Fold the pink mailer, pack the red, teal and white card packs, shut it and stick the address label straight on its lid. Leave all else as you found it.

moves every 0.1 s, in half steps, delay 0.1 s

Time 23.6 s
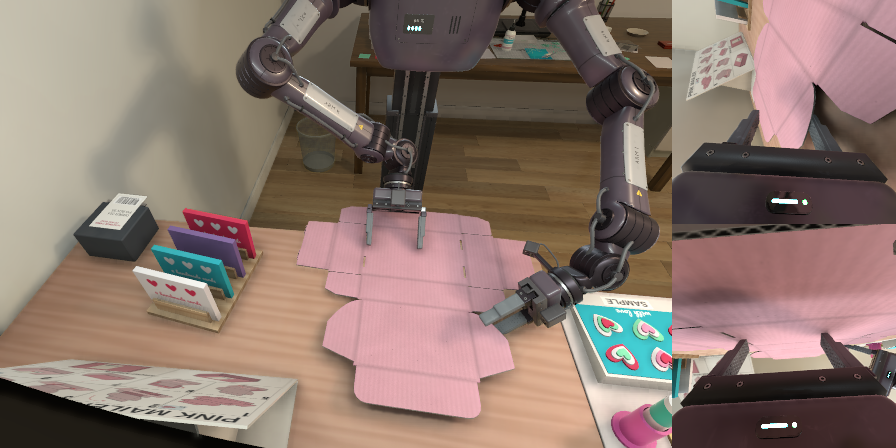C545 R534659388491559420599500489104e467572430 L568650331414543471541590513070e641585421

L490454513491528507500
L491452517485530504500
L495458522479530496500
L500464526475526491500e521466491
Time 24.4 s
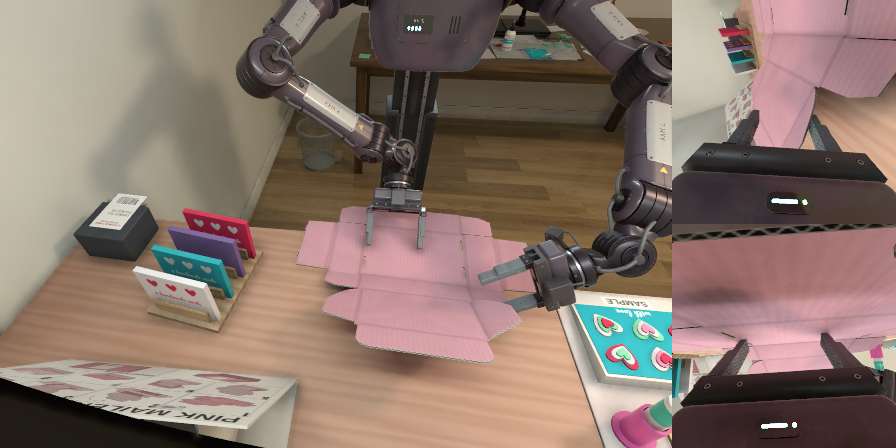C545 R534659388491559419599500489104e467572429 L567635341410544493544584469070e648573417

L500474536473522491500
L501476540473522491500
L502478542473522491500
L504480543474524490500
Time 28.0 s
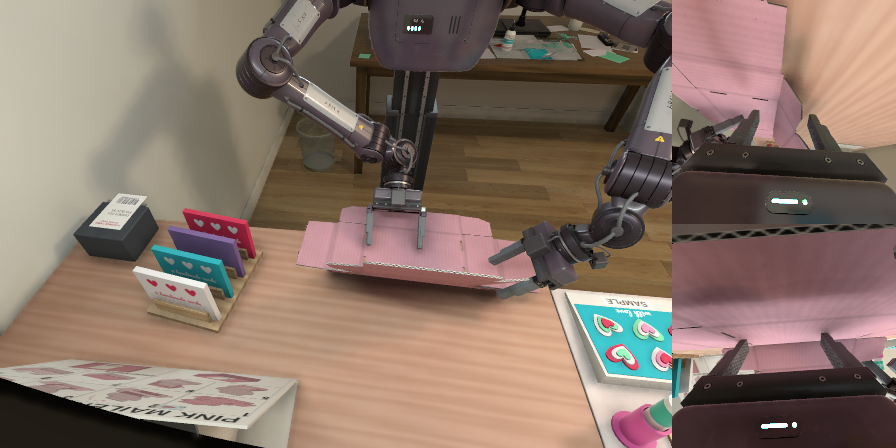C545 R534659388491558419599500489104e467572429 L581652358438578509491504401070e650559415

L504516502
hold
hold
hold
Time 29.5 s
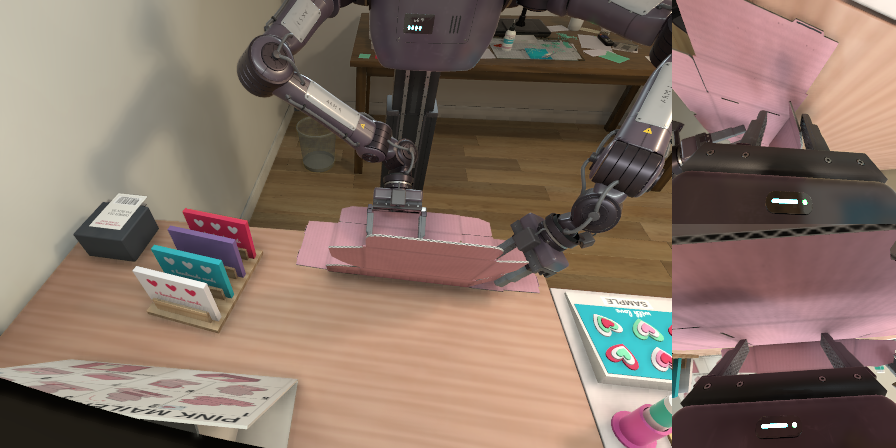C545 R534659388491558419599500489104e467572429 L581652367449586504513512402044e656558418

L473498521510472484500
L471500518508470484500
L472502512506470485500
L471504508506470485500
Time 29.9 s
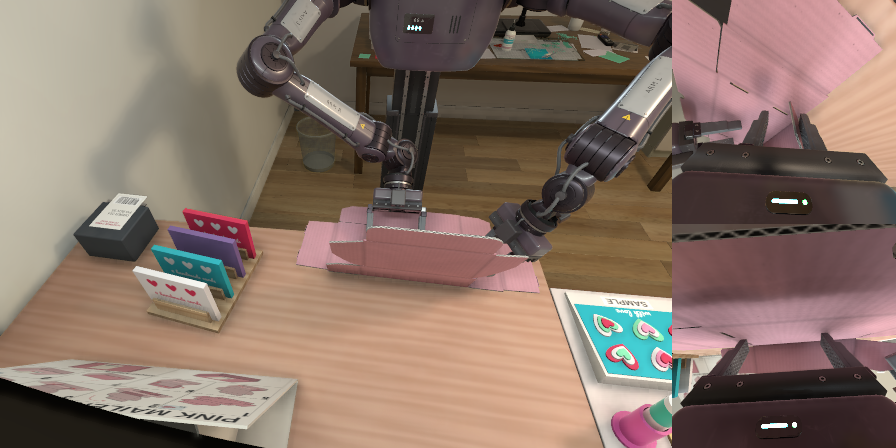C545 R534659388491558419599500489104e467572429 L576652370459591499537515408044e654558417

L469504506506470485500
L471506505504470486500e467498480
L474506506503470488500e464502480
L472506504503468488500e464508483
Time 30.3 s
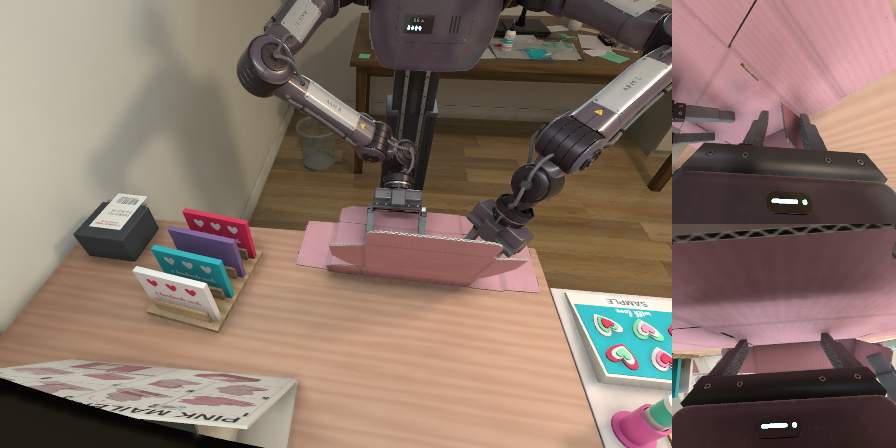C545 R534659388491558419599500489104e467572429 L570653372470595494559513420044e647559413

L471506502503468488500e458510482
L472506500501468489500e455508482
L470506498501468489500
L470506498500468490500
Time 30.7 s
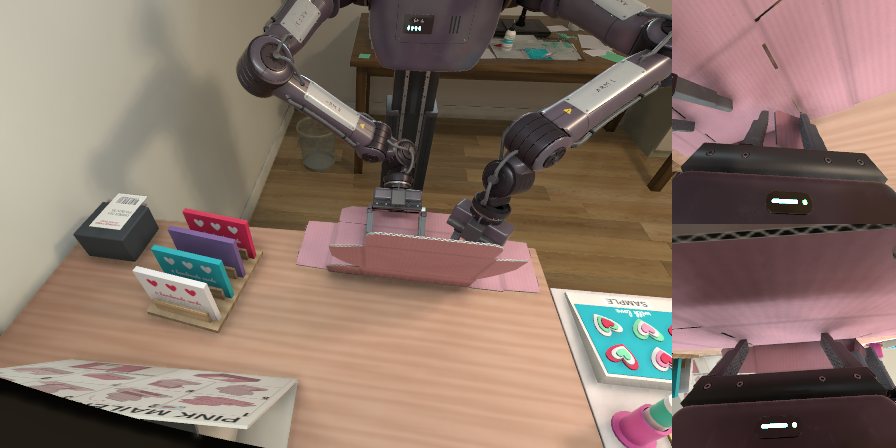C545 R534659388491558419599500489104e467572429 L564654372481598489578508437044e638561409

L471506495497468490500
L470506491497468490500
L462506481497468490500
L461506477497472492500
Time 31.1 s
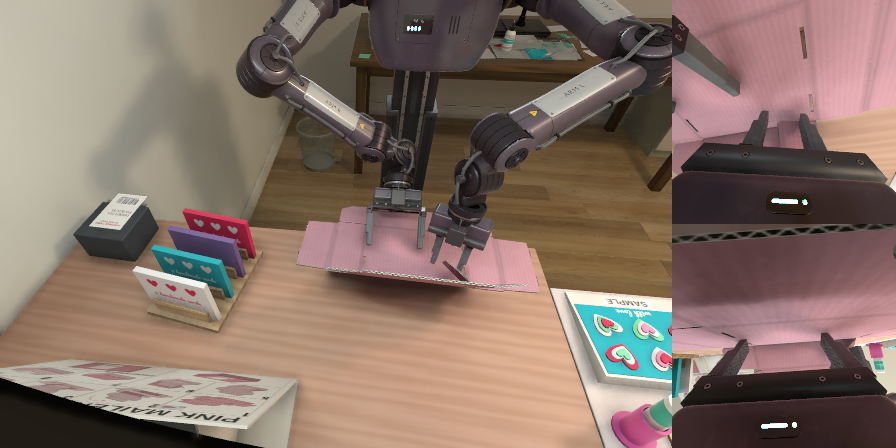C545 R534659388491558419599500489104e467572429 L558656370493598484591500459044e625563406

L475504484499484496500
L492500496499494498500
L500500500
L505500503500500500540
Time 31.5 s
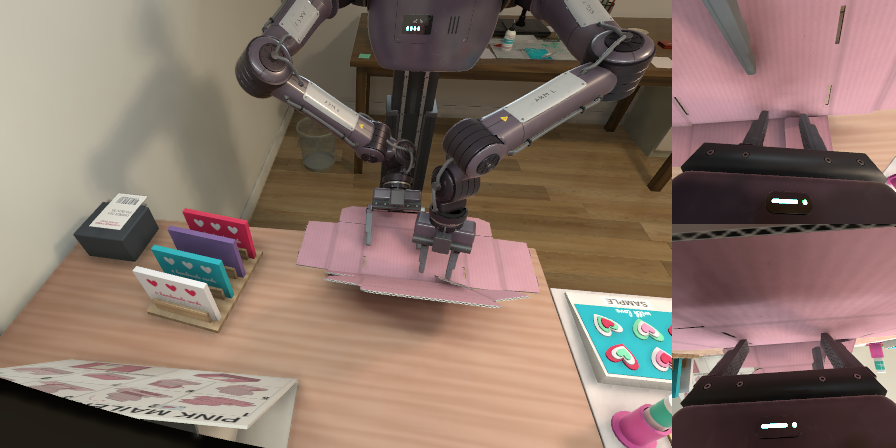C545 R533659388491558419599500488104e467572429 L553656367498598482595497469044e619564406

L520502512506498501540
L534502524510496500540
L541504529512496498540
L539504530512494498540
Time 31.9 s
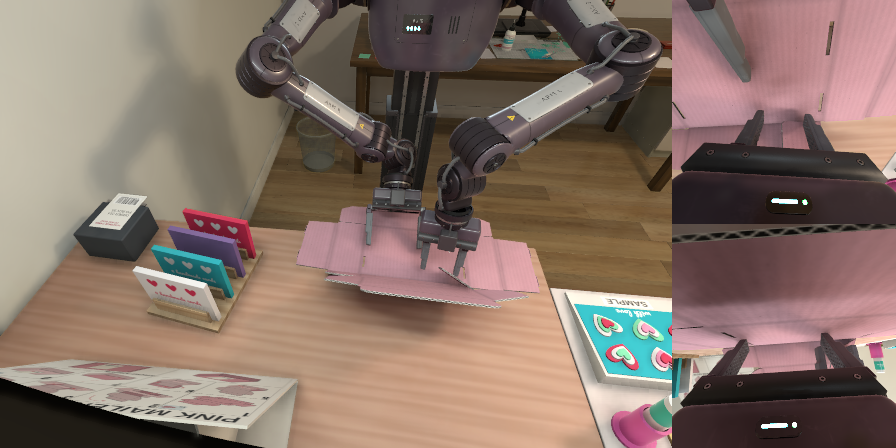C545 R534659388491558419599500489104e467572429 L558657371498599487596498471071e625564407

L540502532514494499500e529496505
L538502529513494500500
L522502515
L508506507
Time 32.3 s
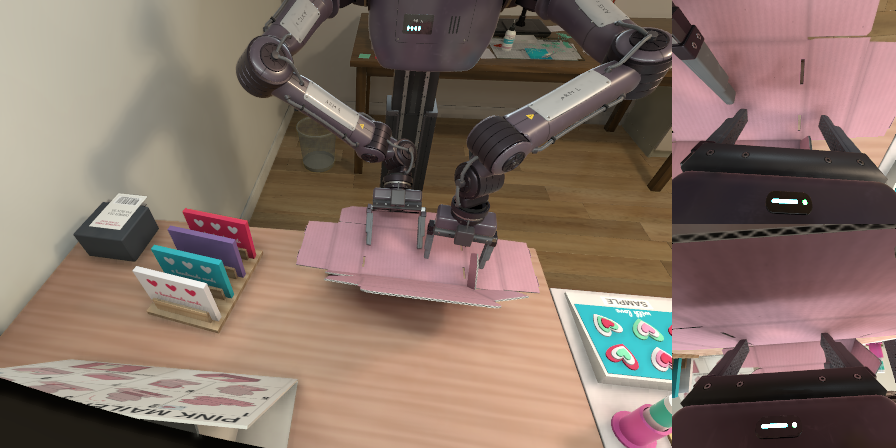C545 R534659388491558419599500489104e467572429 L566657377499600496597500475104e631564408

L500524500502500499500
L499542498
L498530501
R500500500500500500500 L500504500
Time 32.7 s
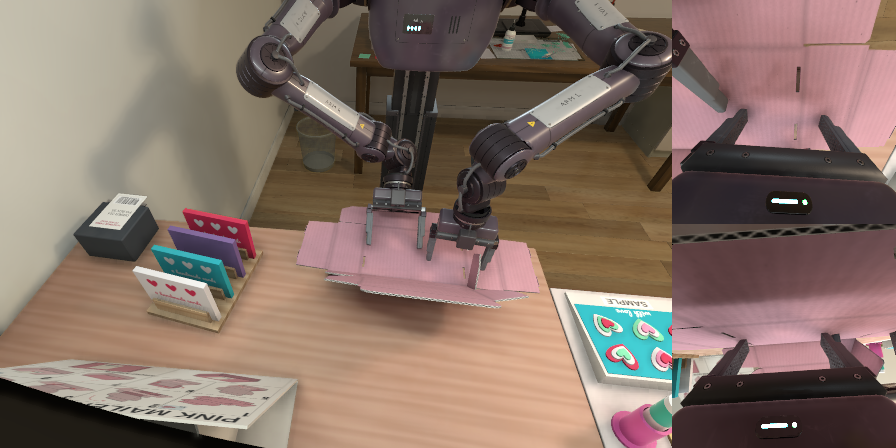C545 R534659388491558419599500489104e467572429 L567660377499600497597500475104e630566408

hold
hold
hold
hold
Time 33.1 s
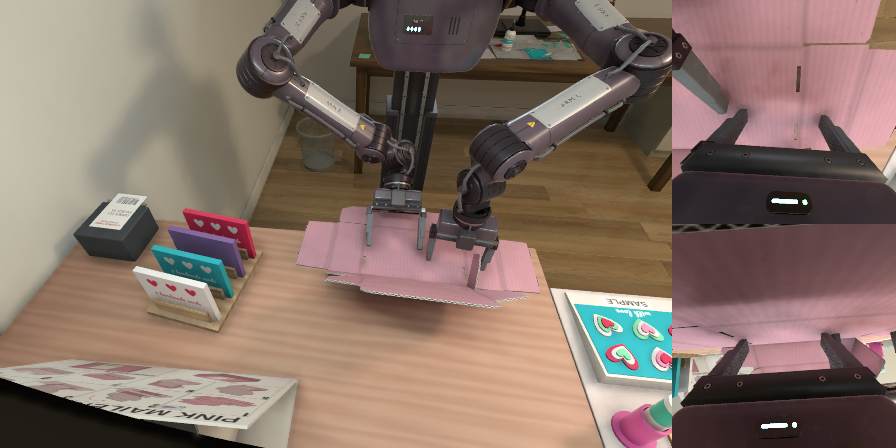C545 R534659387491558419599500489104e467571429 L567660377499600497597500475104e630566408

L501510502
L501520502
L501522502
hold
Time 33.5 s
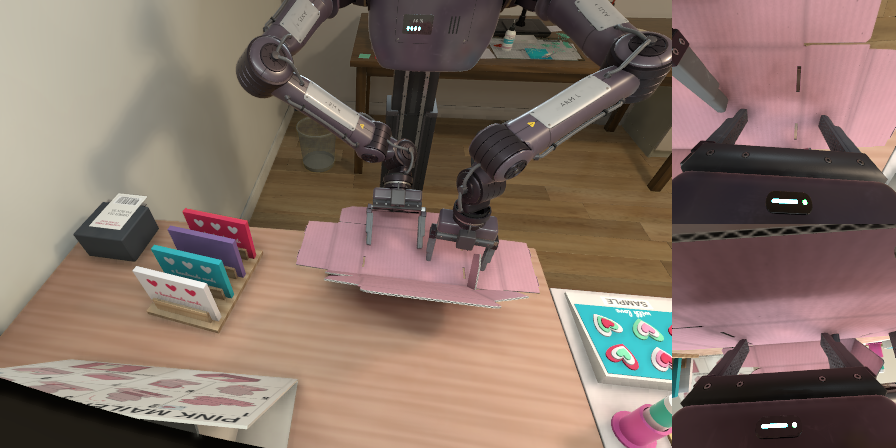C545 R534658388491558419599500489104e467572429 L567660377499600497597500475104e630566408

hold
R499478498
R494458499502500499500
R465472492513500494500
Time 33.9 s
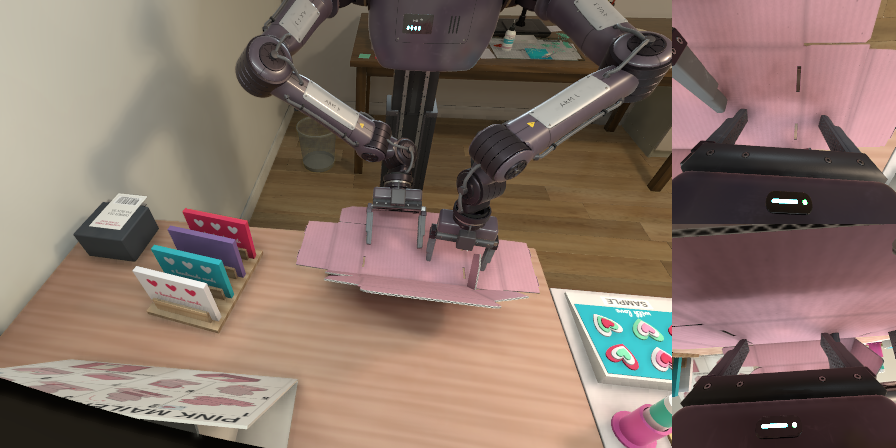C545 R533655388491559419599500489104e464571431 L567660377499600497597500475104e629566408

R435496483527498492500
R416504477531498491500e403530610
R413504477531498491500e433512586
R416504475533498490500e457494555
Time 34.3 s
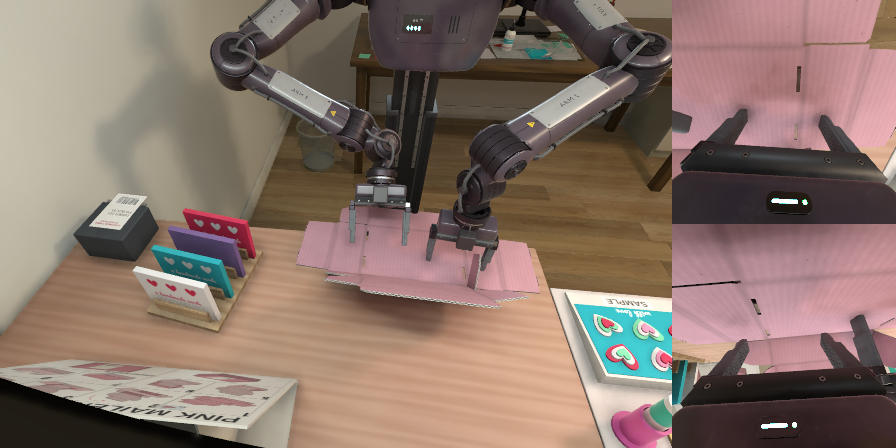C545 R519654384496573432599496489104e444576451 L567660377499600497597500475104e630566408

R417504476533498490500e469480532
R418502481533498490500e478474517
R419502482533498490500e485472507
R420502479533498490500
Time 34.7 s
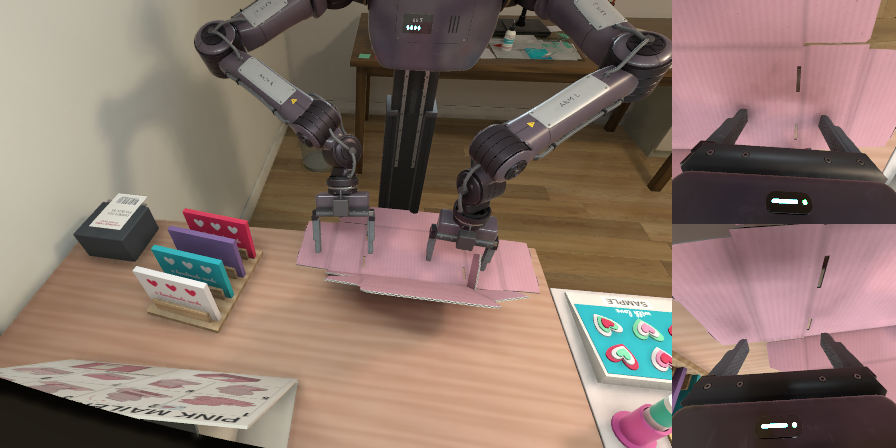C545 R500654379503588452599490489104e439570457 L567660377499600497597500475104e629566408

R420502479533498490500
R423500474533498490500
R431496465531498491500
R454492445525498493500
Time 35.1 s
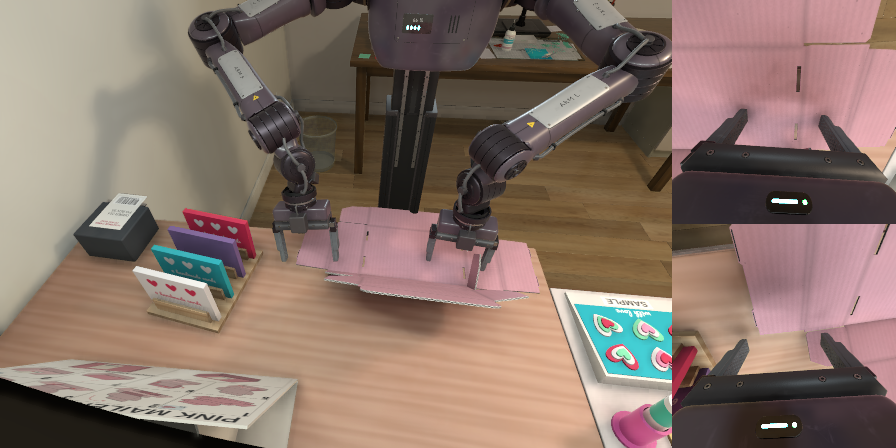C545 R482655374512596475598485488104e440567452 L567660377499600497597500475104e629566408

R480492427519500495500
R519506434510500497500
R546520458506500501500
R532516502
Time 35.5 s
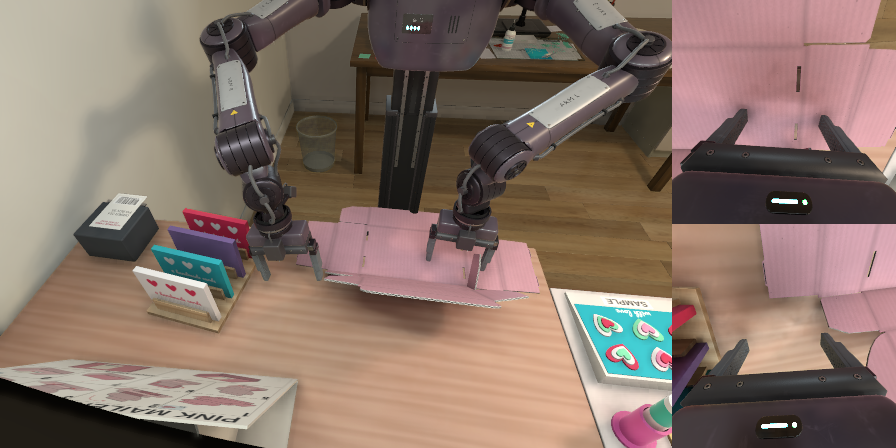C545 R481655361516598487597482486104e454568437 L567660377499600498597500475104e629566408

R509504544e471498525
R501502563497500502500
R515508567498496507500
R537510553497496510500
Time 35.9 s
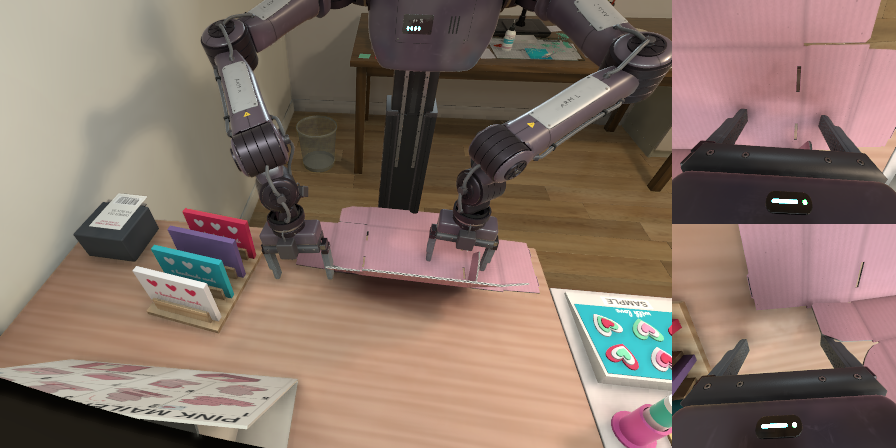C545 R484656369514598486598484486104e446568445 L567660377499600497597500475104e630566408

R555510541497496512500
R571514525496494514500
R581522509495496517500
R579532496496500524500
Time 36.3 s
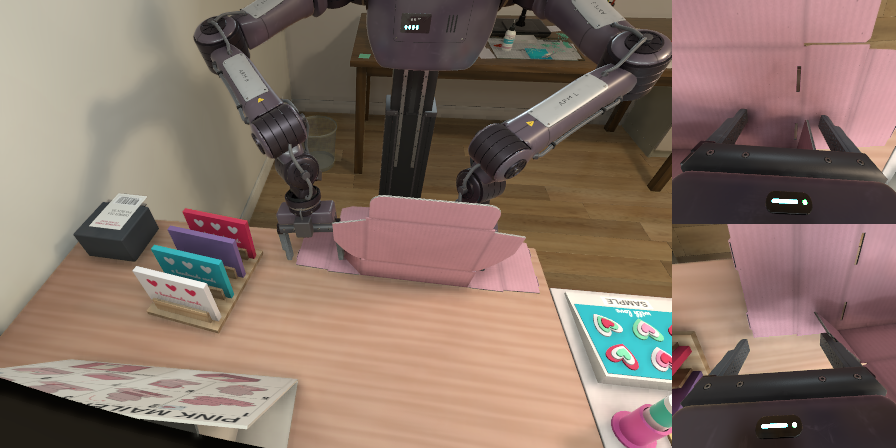C545 R494653378511598482599487491103e446569446 L567660377499600496597500475104e630566408

R566538486497502528500
R561528474499502521500
R553504471
R532498485
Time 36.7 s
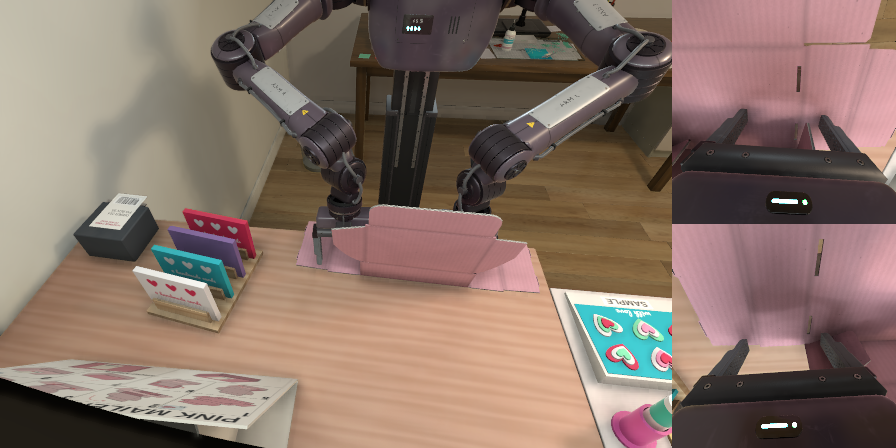C545 R509658374500598480600498492104e458573435 L567660377499600498597500475104e629566408

R512498496
hold
hold
hold
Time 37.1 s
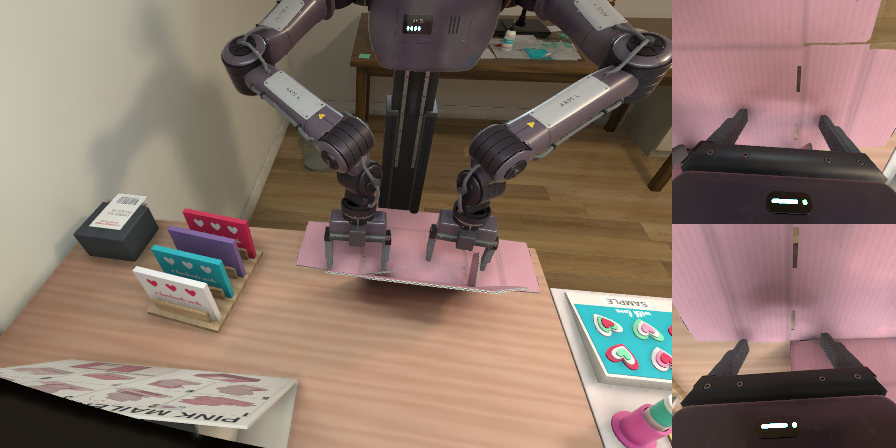C545 R512657372499598480600499491104e459573434 L567660377499600497597500475104e629566408

R474500516e477490513
R448500528500500497500
R435498521504502492500
R442496513506502488460
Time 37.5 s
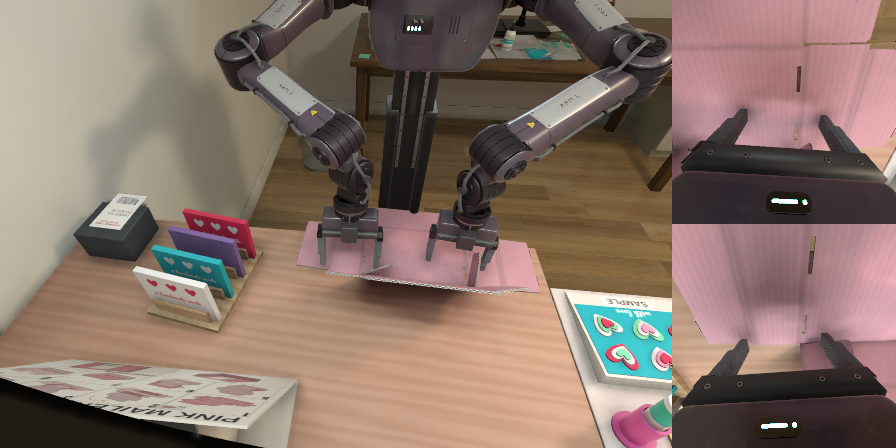C545 R504657376500598480600498491104e451571440 L567660377499600497597500475104e629566408

R478490527502490496460
R519486549496478508460
R536482558491474515500
R536482561491472515464
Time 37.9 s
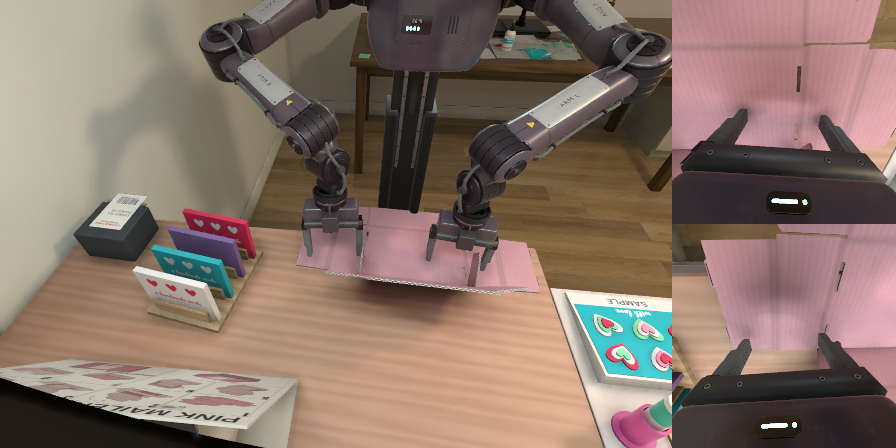C545 R502655384502598480600498501083e446569445 L567660377499600497597500475104e629566408

R534482559492472516500
R531484555492468516500
R520490532498442520500e504486489
R507498509503412526500e504478486
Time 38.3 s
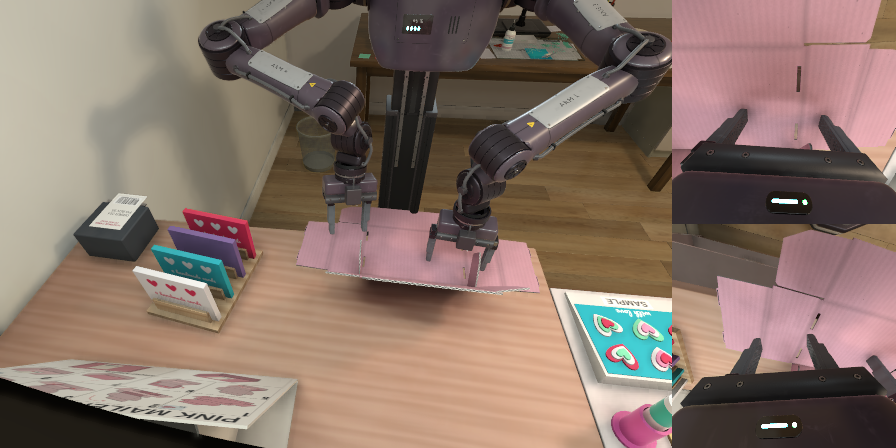C545 R509651397496596473596511527059e446568445 L567660377499600497597500475104e629566408

R502500499505400529500
R504502502504404528500
R526504520497432522500
R548508541490462516500
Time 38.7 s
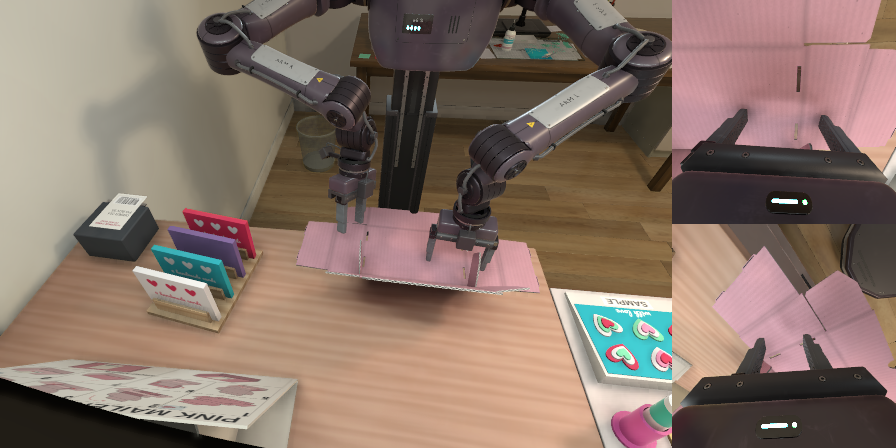C545 R510651397495596472552526581054e448566442 L567660377499600497597500475104e629566408

R558510551486476511500e539514469
R561510551484478512500e551500449
R560508550484478512500e573490437
R560510550486480511500e593490434
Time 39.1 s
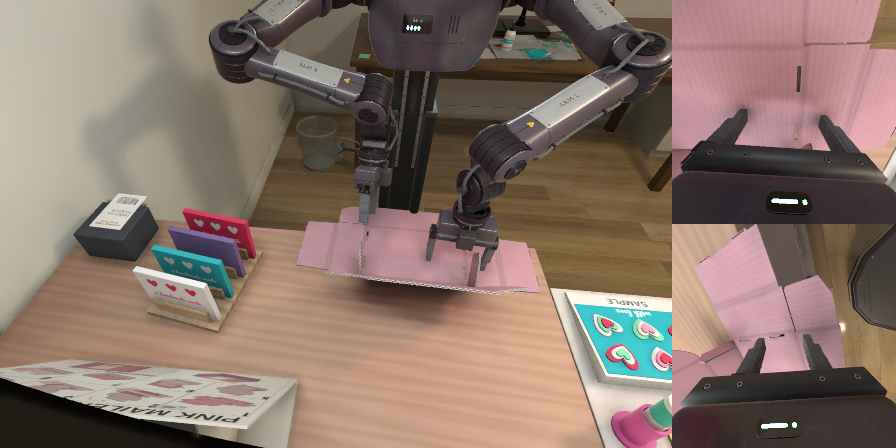C545 R523653409493592461531540586054e459567432 L567660377499600497597500475104e629566408

R558510551486480511500e616494436
R556508548486480511500e635484439
R532504528491488507500e597480461
R510502510
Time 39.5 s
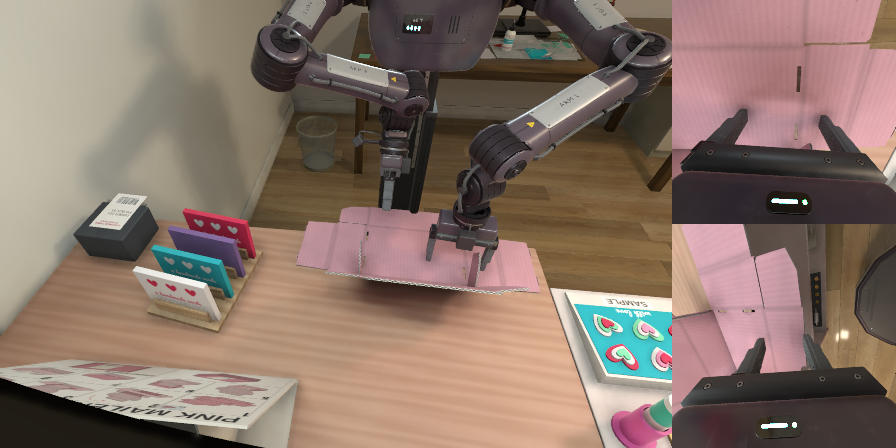C545 R535655419492586450514551585054e484564420 L567660377499600497597500475104e629566408

hold
hold
R498532488502498499500e493494501
R498558478e488502504
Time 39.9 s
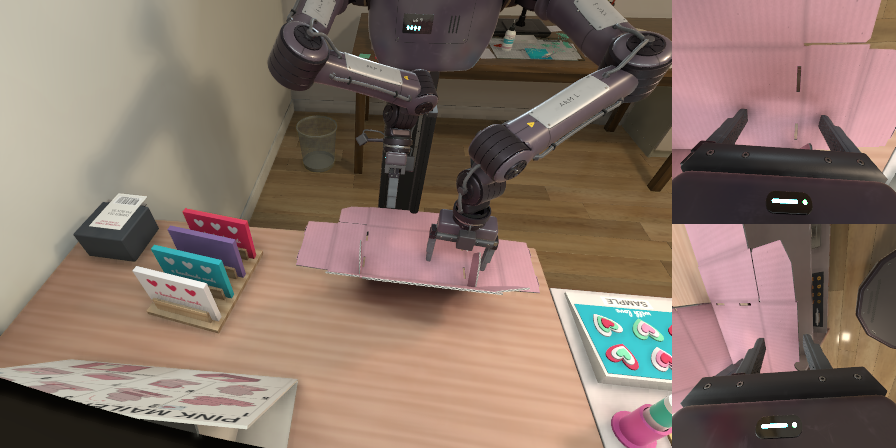C545 R535656419492586449514551585054e485563420 L567660377499600497597500475104e629566408

R497540474
R495508478503500500500
R496480485514500499500
R498466491528500496500
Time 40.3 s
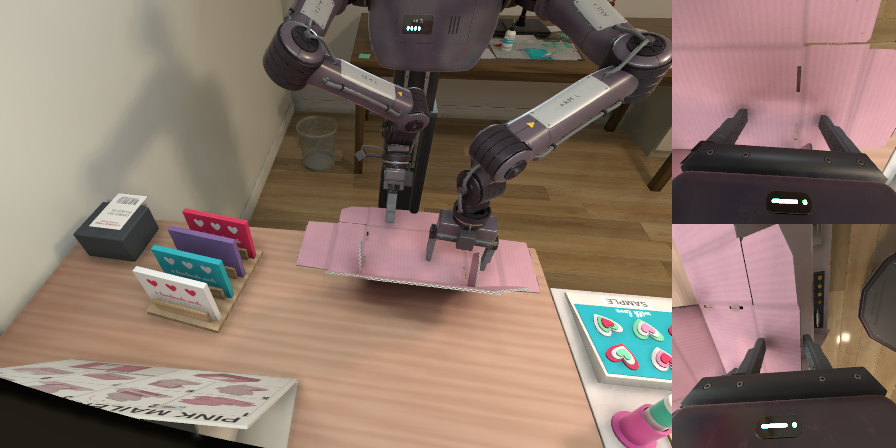C545 R534662414492587451513549586054e480561420 L567660377499600497597500475104e629566408

R497462487532500495500
R498462481533500494500
R499466473535500493500
R498470468535500493500e475466510
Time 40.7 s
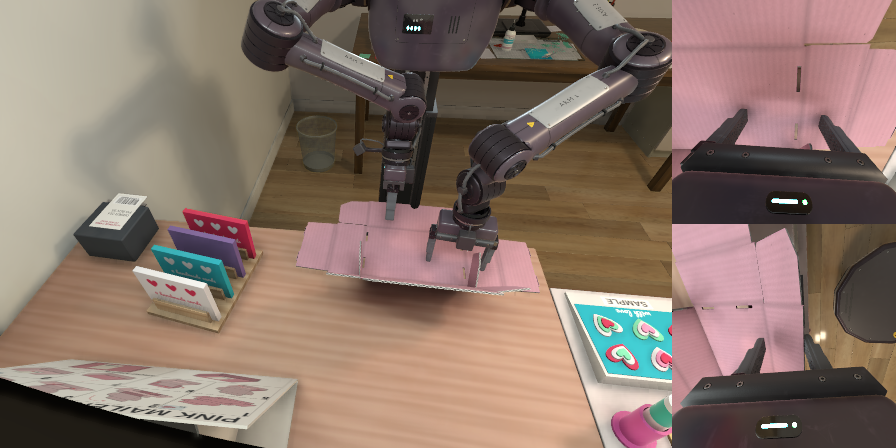C545 R534655412496597475514525596054e471553423 L566660377499600497597500476104e629566408

R497474461533502494500
R497480461532502495460e503478498
R498490471519500495460e503486498
R500498487504500499460
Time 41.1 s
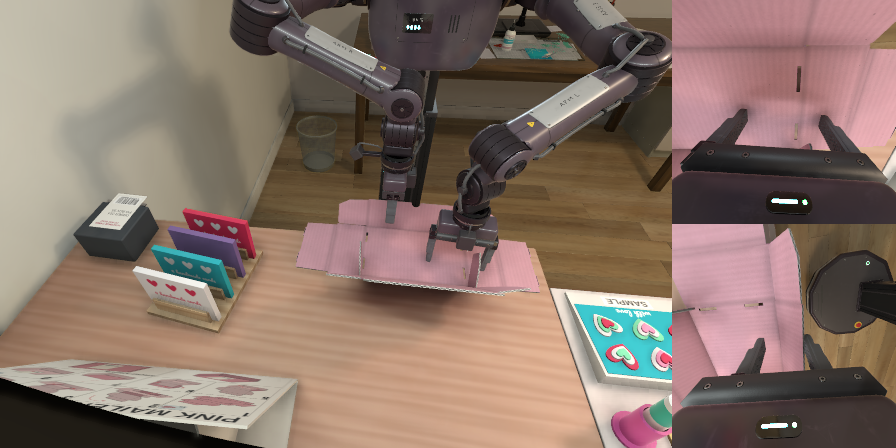C545 R533650406500600500515500599054e470548423 L566660377499600497597500476104e629566408

R499500496498502501460
R499500496498502501463
hold
hold
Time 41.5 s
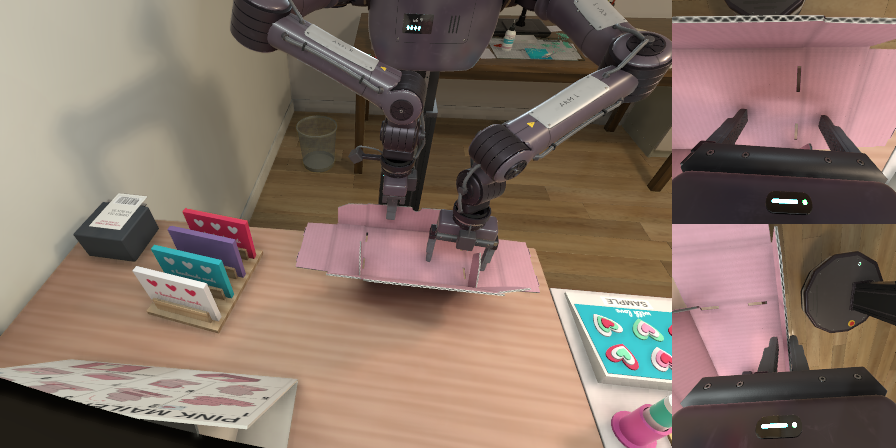C545 R533650405500600501515499599006e470548423 L566660377499600497597500476104e629566408

R500502500
hold
hold
L502500503
L506482508
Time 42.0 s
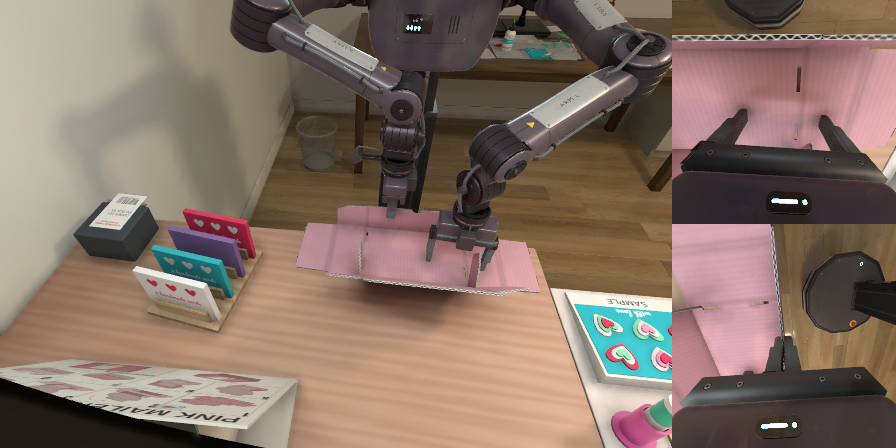C545 R533650405500600500515500599002e470547423 L566660377499600497597500476104e630566408

L529472523
L554472539498502501460
R499502506 L565478533497506512460
L566482516494512525460
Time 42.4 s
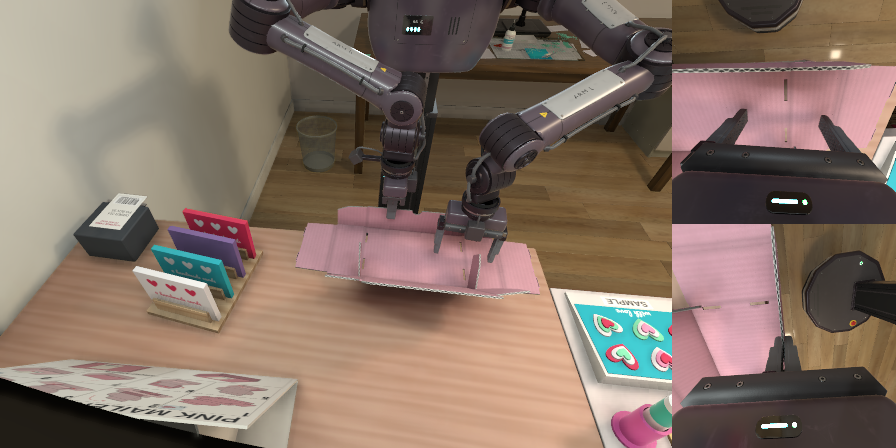C545 R533650404500600500515500599002e470547423 L574656382498600496597501474104e644563412

L570484508494514531500
L568484505494514531460e601484573
L565482507492514529460e589478577
L561484513491514527460
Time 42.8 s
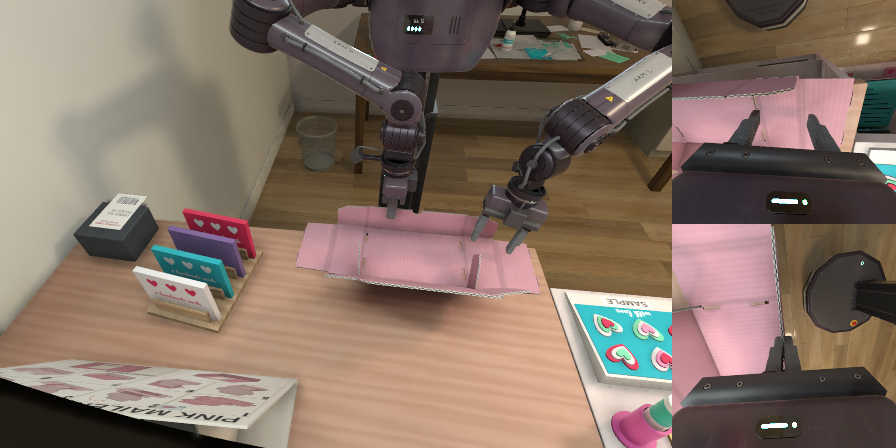C545 R533650404500600500515500599002e470547423 L590652384475597493591521464064e668560429

L549488523490516526460
L533494535486518524460
L517500548482518519460
L505504557481518518471
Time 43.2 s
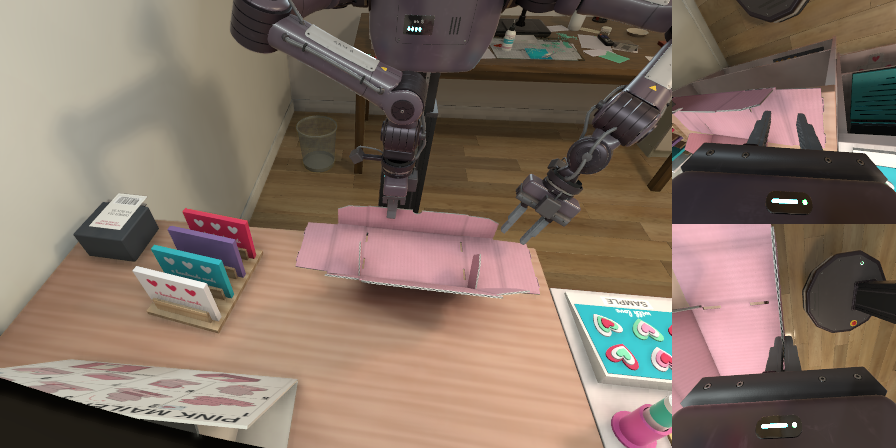C545 R533650404500600500515500599002e470547423 L600650390456589488580533450022e681557447

L496506559479518519500
L484508554478516517500
L453516537483512514500
L430522515489508512500
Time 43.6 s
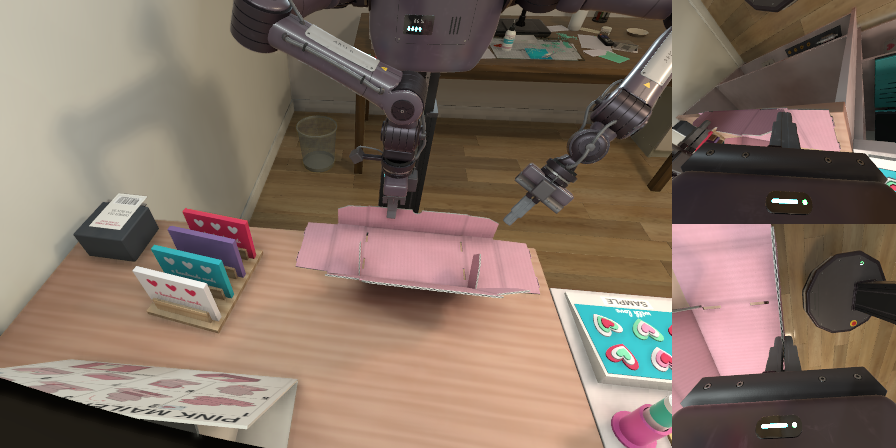C545 R533650405500600500515500599002e470548423 L597652401443580481569534435000e684557456

L445516479
L476506450
L482500442508496497500
L476502450515492493500e465510436
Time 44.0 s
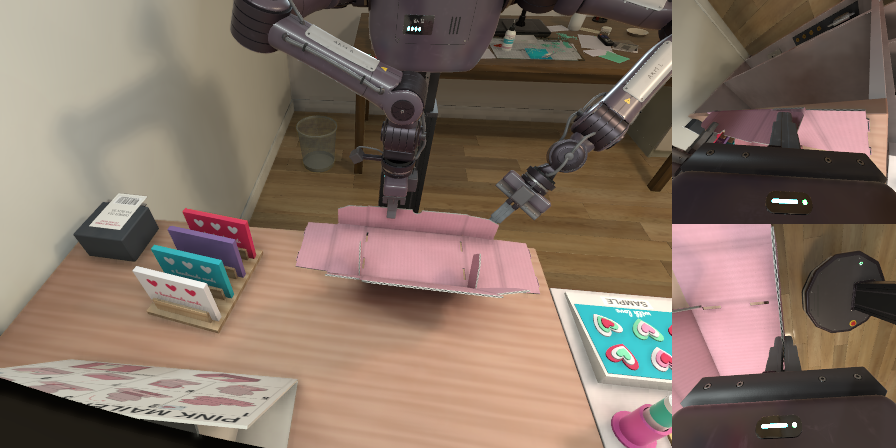C545 R533650404500600500516500599002e470548423 L588655395440578481566535433000e680562447

L465504459521488488500e456512428
L457506468526486484500
L448506483528488483500
L442506495525488483500
